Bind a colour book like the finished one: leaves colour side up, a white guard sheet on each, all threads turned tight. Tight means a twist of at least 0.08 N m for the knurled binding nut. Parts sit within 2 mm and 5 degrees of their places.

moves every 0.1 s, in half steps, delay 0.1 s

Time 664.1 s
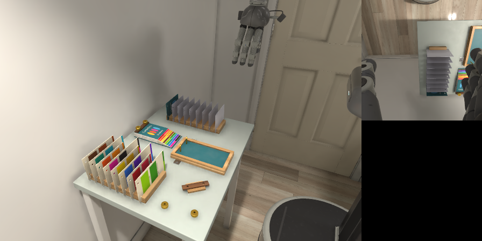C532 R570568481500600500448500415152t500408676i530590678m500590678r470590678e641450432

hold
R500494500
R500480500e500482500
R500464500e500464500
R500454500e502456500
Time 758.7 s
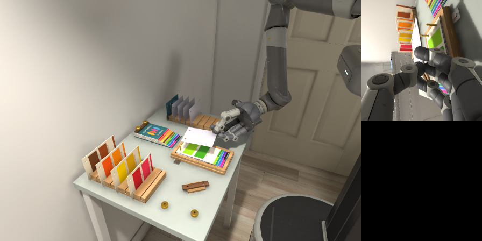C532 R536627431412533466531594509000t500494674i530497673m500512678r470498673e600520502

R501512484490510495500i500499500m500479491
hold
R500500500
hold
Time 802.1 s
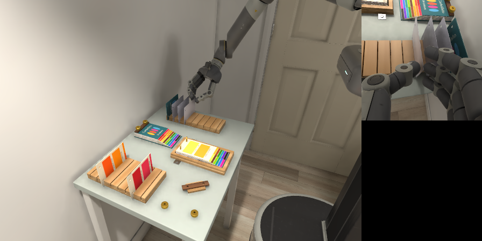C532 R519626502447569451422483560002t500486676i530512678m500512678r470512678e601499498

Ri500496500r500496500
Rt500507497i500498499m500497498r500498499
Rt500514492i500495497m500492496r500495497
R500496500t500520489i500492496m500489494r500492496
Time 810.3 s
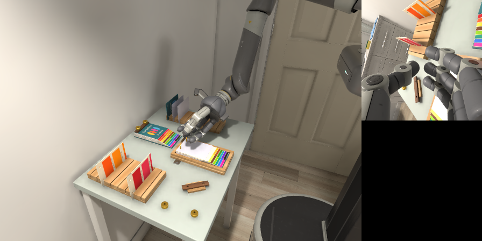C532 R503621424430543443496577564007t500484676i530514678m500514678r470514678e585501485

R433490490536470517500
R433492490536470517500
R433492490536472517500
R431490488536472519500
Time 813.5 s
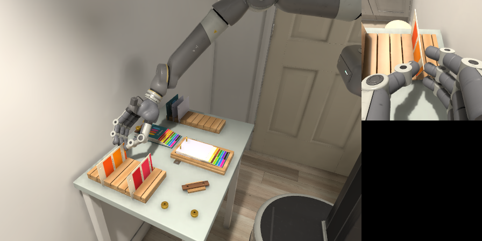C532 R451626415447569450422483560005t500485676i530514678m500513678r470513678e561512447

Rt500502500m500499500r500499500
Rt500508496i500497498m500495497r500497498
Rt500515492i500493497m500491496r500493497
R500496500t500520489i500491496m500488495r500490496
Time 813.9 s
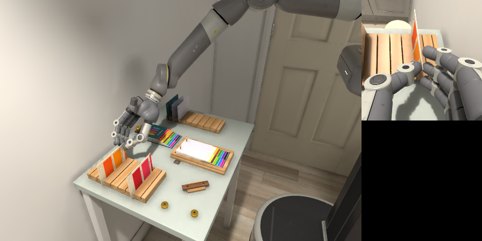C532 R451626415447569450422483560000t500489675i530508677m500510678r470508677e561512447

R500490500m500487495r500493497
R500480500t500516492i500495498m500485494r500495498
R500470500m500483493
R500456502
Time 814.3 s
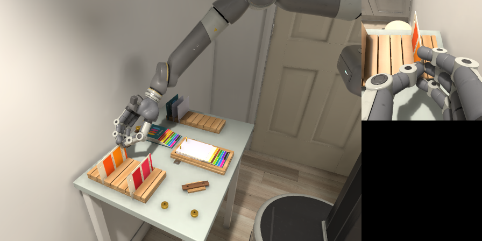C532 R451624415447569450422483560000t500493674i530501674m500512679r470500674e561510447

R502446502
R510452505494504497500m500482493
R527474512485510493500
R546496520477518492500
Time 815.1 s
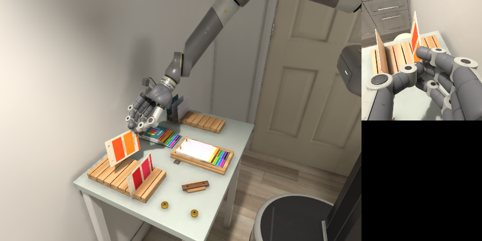C532 R464614420443561445434506575000t500493674i530499673m500512679r470498673e569497461

R568514520461526485500
R568514520461526485500
R568514518463526485500t500514493i500499500m500481492
R566512514462526483500
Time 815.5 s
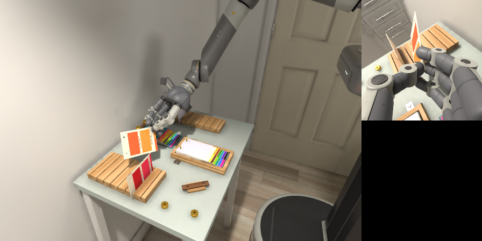C532 R481616425436550441456538581000t500493674i530499673m500512679r470498673e579500478

R567512512462526483500
R567512510463526485500
R567514508463526485500
R567514506463528485500
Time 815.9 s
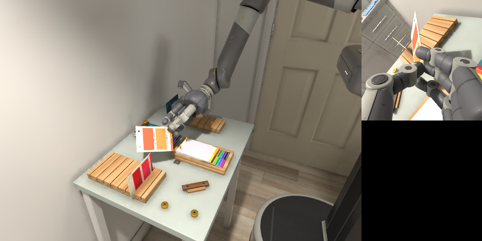C532 R496619428430542442478565573000t500493674i530499673m500512679r470498673e587504489

R567512504463528485500
R568510500463528485500
R568510498464528483500t500514494m500480491r500499500
R568512496464528483500
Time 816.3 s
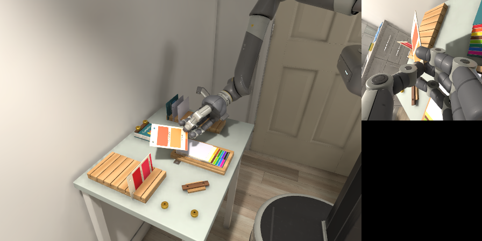C532 R511621429422535448502584554000t500493674i530499673m500512679r470498673e596509498

R568512496465528485500
R570512494467530485500
R570514492467530485500e545546534
R565514490469528485500i500499500m500479491r500499500e547554530
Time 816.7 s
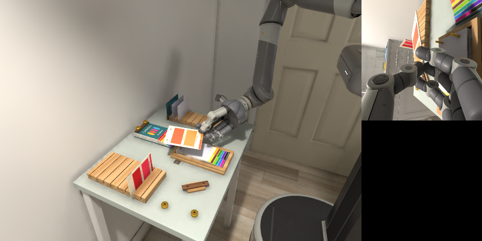C532 R526624428415532458522594527000t500493675i530499673m500512679r470498673e605518505

R559514491473526486500e540548525
R547516492479520490500
R532518493487514493500
R518514494494508497500t500514493i500499500m500478490
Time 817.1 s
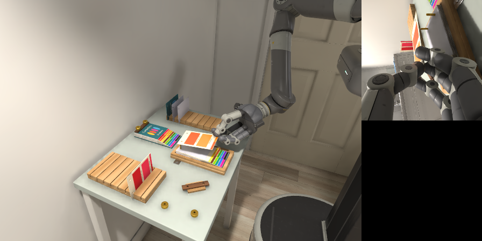C532 R537627426412533467533594505000t500493675i530498673m500512679r470497673e611526508

hold
R500500500498500500500
hold
hold
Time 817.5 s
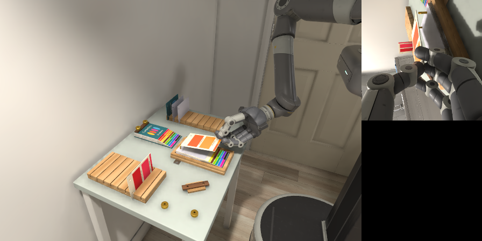C532 R539629426411533469535594501000t500493675i530497673m500512679r470497673e612529509

R498500502
R492502505502500500500
R485504507502502500500
R483506510
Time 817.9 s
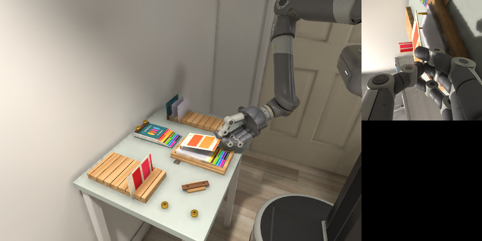C532 R538629426411534469535594502000t500493675i530497673m500512679r470497673e611529508

R487508507502502500500
R490510505
R494510503m500477490
R500510500
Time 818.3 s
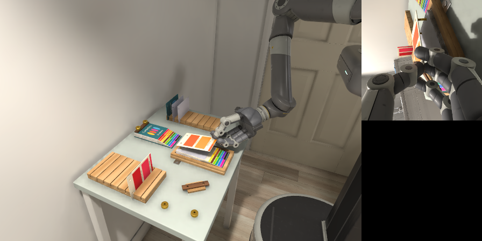C532 R535631428411534471535594502000t500493675i530497673m500512679r470497673e610530508

R502510500
R500508500498500498500
R498506498497500494500
R498504498497500492500
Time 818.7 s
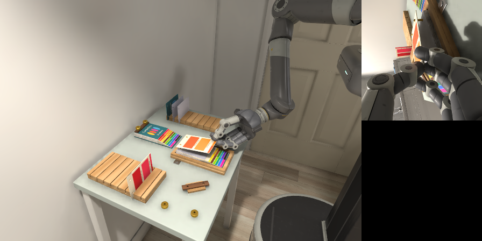C532 R535633428411534470535594501000t500493675i530497673m500512679r470497673e610531508

R498502500495500492500
R498502500
R498502500500500498500t500514494m500476489r500499500
R500500500500500498500
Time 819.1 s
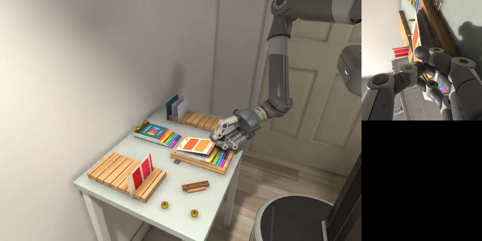C532 R535634428413538470540592499000t500493675i530497673m500512679r470497673e608528507

hold
R500500500
hold
Rt500511495i500499500m500482492
Rt500504499i500499500m500493498
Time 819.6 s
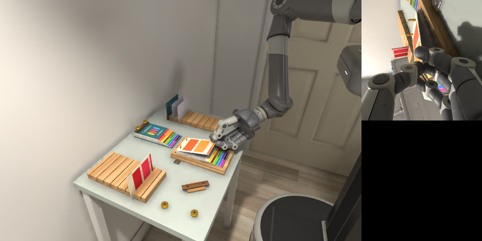C532 R534634428413538469541591499000t500493675i530497673m500512679r470496673e607528507

Rt500499500i500501500m500501500r500501500
Rt500498500i500503500m500502500r500503500
Rt500497499i500505500m500503499r500504500
Rt500496499i500505500m500503499r500505500
Rt500493500i500510503m500504499r500511503
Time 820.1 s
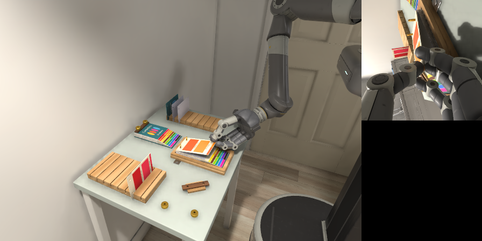C532 R534634428413538469541591499001t500491675i530500673m500515679r470499673e607528507

Ri500511504m500502500r500512504
Ri500510504m500500499r500511504
Ri500507502r500507502
Ri500504501r500504501
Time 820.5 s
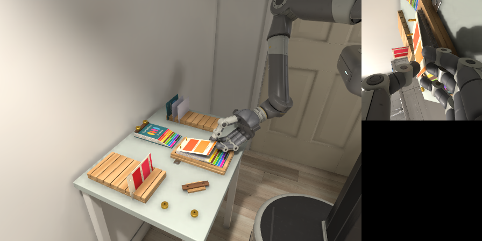C532 R534634428413538469541591499009t500485675i530511677m500517679r470511677e607528507

R508500495
R517500490
R527498488e517512509
R533496485
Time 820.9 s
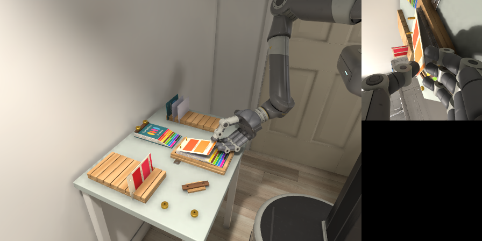C532 R536634427413538470541591499009t500484676i530513678m500517678r470513678e608529507

R531490487m500499500
R524484494500498502500m500498500
R511480509508492505500
R498478528517484511500m500498500
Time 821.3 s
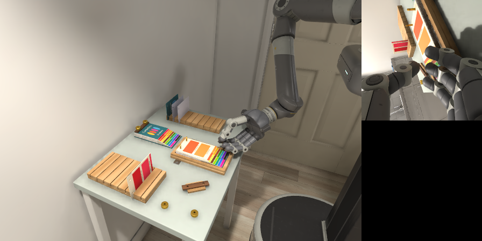C532 R543632424413538469540592499008t500484676i530513678m500516678r470513678e611530509

R490480547525476514500
R487484559532472517500
R486484568536470517500
R484484570538470517500e512440497
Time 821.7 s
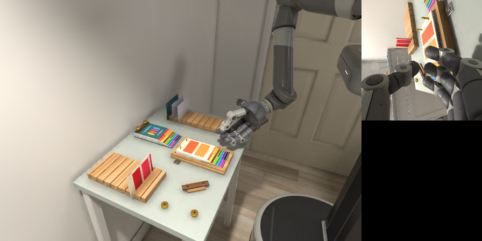C532 R541627435415536461527593526007t500484676i530513678m500514678r470513678e613514509

R482484570540472517500
R482484572540474517500
R480484572539474515500
R478484572539474515500
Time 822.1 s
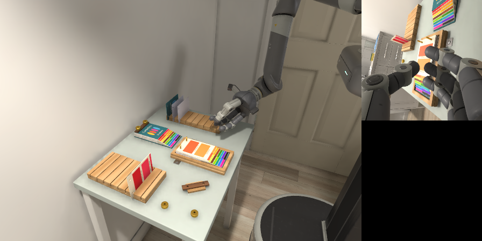C532 R537623451420538454507582557007t500484676i530513678m500514678r470513678e614502507

R478482572539474515500
R478482574539474515500
R476482574539474515500
R474482573539474513500
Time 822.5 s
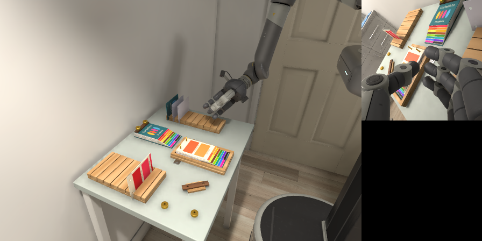C532 R533620467425544451485561578007t500484676i530513678m500514678r470513678e614494504

R470480571539474513500
R470480569539474513500
R470484567539472513500
R468484565537472513500
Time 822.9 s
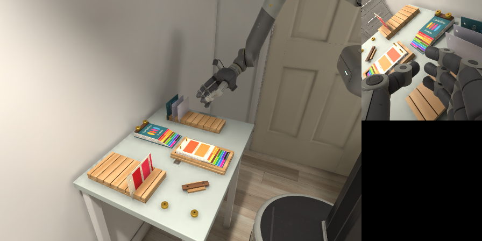C532 R527616481430551451465536587007t500484676i530513678m500514678r470513678e612490501

R465486563537470513500
R465488561537468513500
R463494556535468511500
R460500550535468509500
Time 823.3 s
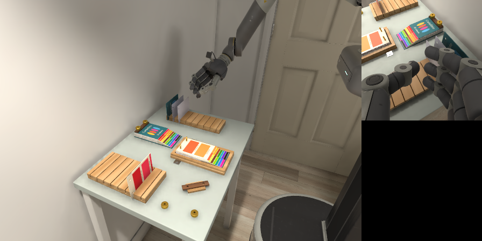C532 R520613496436559450443507582007t500484676i530513678m500514678r470513678e608489499

R463510539531468507500
R469520531525472506500
R480530520516482503500
R489532509510490501500
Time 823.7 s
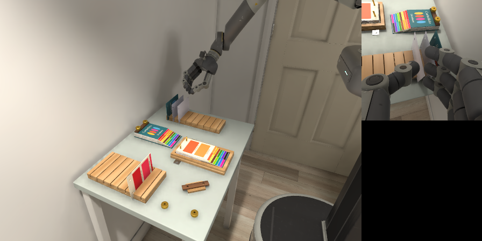C532 R512616506445567450424485563007t500484676i530513678m500514678r470513678e600497497

R496520502
hold
hold
hold
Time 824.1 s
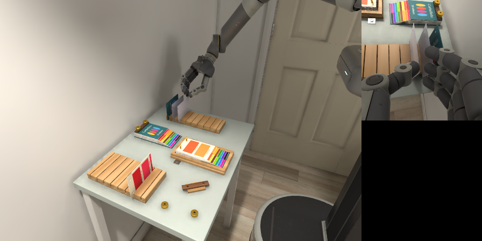C532 R511620506447569451422483560007t500484676i530513678m500514678r470513678e599500497

R500510498
R500518498
R502520498
R502518500
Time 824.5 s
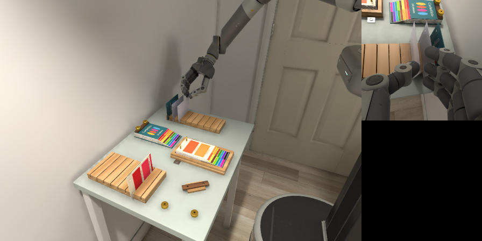C532 R511622506447569451422483560007t500484676i530513678m500514678r470513678e599501498

R506514497
R508512495
hold
R502502500
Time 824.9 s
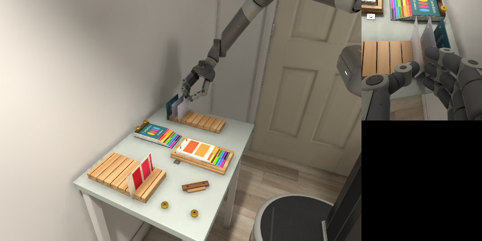C532 R512626505447569451422483561007t500484676i530513678m500514678r470513678e599503498

hold
hold
Rt500503500i500497500m500496500r500497500
Rt500504500i500496500m500495500r500496500
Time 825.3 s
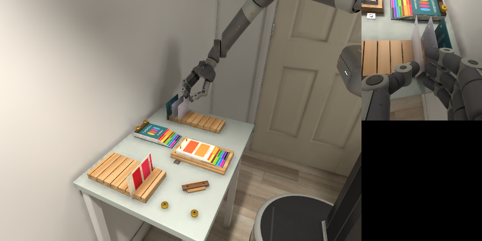C532 R512626505447569451422483561006t500485676i530513678m500514678r470513678e599503499

Rr500496500
Rt500504500i500496500m500495500r500496500
Rt500502500i500499500m500499500r500499500
Rt500507497i500497499m500496498r500497499
Rt500514493i500494497m500492496r500494497
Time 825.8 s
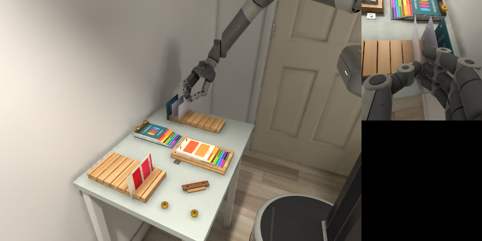C532 R512626505447569451422483561000t500488676i530509678m500510679r470509678e599503498

R500494500t500519490i500491496m500489495r500491496
R500486500m500488495
R500476500i500495498m500485494r500495498
R500466500t500514493i500497499r500497499
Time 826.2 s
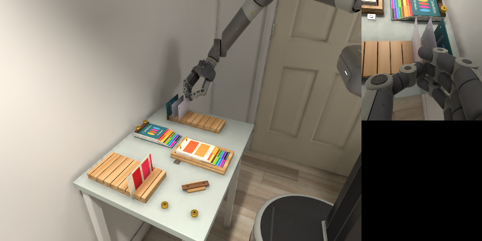C532 R512624505447569451422483561000t500493674i530501674m500511678r470501674e600501498

R500452500m500483494
R502446496498500500500t500514493
R505460484492508497500m500483493
R509484469484518495500i500499500m500482493r500499500
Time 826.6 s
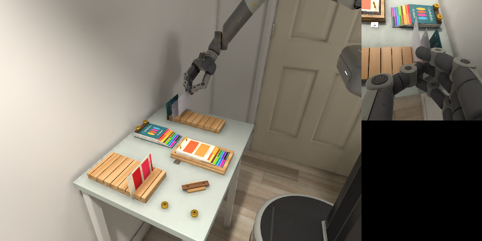C532 R513613505446568451423484562000t500493674i530499673m500511679r470499673e602492496

R514502453475526492500
R519510442467530491500
R521512438465530489500
R521516438465530489500
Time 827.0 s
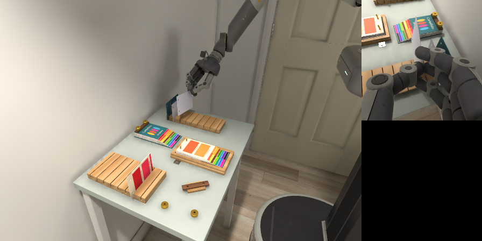C532 R516614494440562449437503578000t500493674i530498673m500511679r470498673e605490497

R521516438463530489500e507506507
R521516438463528487500e505510508
R521518440463528487500e507514511
R521518440463528487500m500481492e509520513
